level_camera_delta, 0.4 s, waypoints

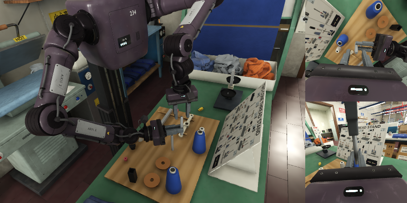R 64 572 610, 99 0 13, 13 0 -99, 11. L 72 500 611, 0 100 0, -99 0 -13, 36. Base. Camera 756, -5 57 82, 100 9 0

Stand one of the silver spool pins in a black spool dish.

R499500500499499501489 L500526500499500500500 B500500500
